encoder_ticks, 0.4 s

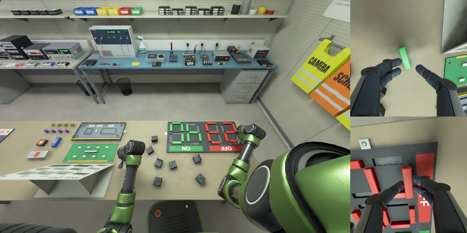R joints 46 8 99 23 -74 144, 445 -546 837, 0 0 -100, -98 19 0, 13, tips 0 -16 145, 12 14 147, -12 14 147. L joints -15 -6 115 -49 -100 -112, 430 230 857, -1 15 -99, 39 91 14, 29, tips 0 24 146, 12 -22 147, -12 -23 146. Torso joints 624. Base. Camera 109 -16 1626, 64 -12 -76, -19 -98 0
2577,2139,3171,2309,1209,3690,13,0,-16,145,12,14,147,-12,14,147,1875,1982,3362,1493,908,772,29,0,24,146,12,-22,147,-12,-23,146,624,0,0,2048

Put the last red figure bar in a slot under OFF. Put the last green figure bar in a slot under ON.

2577,2139,3171,2309,1209,3690,1,0,-4,141,12,4,143,-12,5,144,1928,1982,3373,1556,842,936,30,0,24,146,12,-23,147,-12,-22,146,624,0,0,2048
